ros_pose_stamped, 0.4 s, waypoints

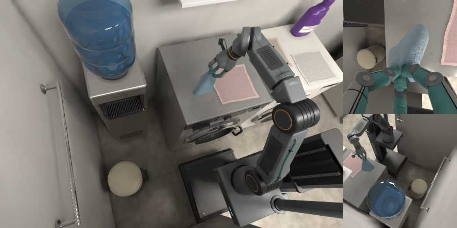R 127 -529 284, 21 -13 -97, -84 49 -25, 1, tips 0 -7 147, 7 4 148, -8 5 147. Camera 565 -108 1057, -21 -32 -92, -95 31 11
pose: {position: {x: 0.1269, y: -0.5292, z: 0.2845}, orientation: {x: -0.494, y: 0.860, z: -0.110, w: 0.059}}
gripper: {position: 0.0006}
thumb: {thumb_x: 0.0000, thumb_y: -0.0074, thumb_z: 0.1474}
index: {index_x: 0.0075, index_y: 0.0040, index_z: 0.1475}
middle: {middle_x: -0.0076, middle_y: 0.0048, middle_z: 0.1472}

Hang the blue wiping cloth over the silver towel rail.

pose: {position: {x: 0.2232, y: -0.4803, z: 0.3346}, orientation: {x: -0.534, y: 0.812, z: -0.199, w: 0.128}}
gripper: {position: 0.0463}
thumb: {thumb_x: 0.0000, thumb_y: 0.0253, thumb_z: 0.1238}
index: {index_x: -0.0305, index_y: -0.0170, index_z: 0.1106}
middle: {middle_x: 0.0295, middle_y: -0.0164, middle_z: 0.1116}
